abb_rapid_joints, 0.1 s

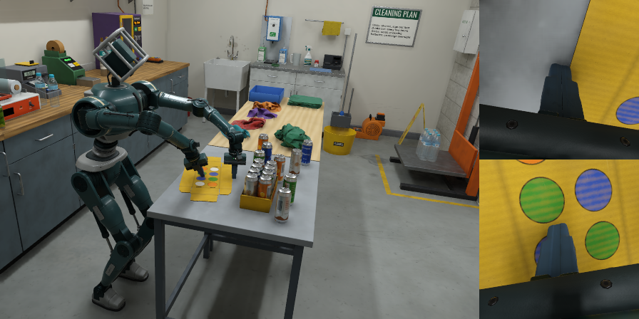R joints 99 10 -126 95 -97 27 -20, 459 70 837, 20 45 -87, 90 28 35, 0. L joints 86 12 -110 46 -78 72 -39, 611 130 832, 2 -1 -100, -95 -31 -2, 0. Torso joints 375. Base. Camera 1101 -1555 1659, -25 89 -39, 95 29 7
T_ROB_R: MoveAbsJ [99.0,9.6,-125.9,94.8,-97.3,27.1,-19.7], vmax, fine, tool0;
T_ROB_R: g_MoveTo 0.0;
T_ROB_L: MoveAbsJ [86.4,11.8,-109.6,46.3,-78.4,71.7,-38.7], vmax, fine, tool0;
T_ROB_L: g_MoveTo 0.0;
Set_torso [374.7];
Set_base [0.0,0.0,0.0];

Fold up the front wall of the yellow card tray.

T_ROB_R: MoveAbsJ [97.7,8.9,-126.3,93.4,-97.2,26.9,-20.3], vmax, fine, tool0;
T_ROB_R: g_MoveTo 0.2;
T_ROB_L: MoveAbsJ [86.8,12.1,-109.4,47.3,-77.9,72.6,-38.4], vmax, fine, tool0;
T_ROB_L: g_MoveTo 5.0;
Set_base [-0.1,0.0,0.0];
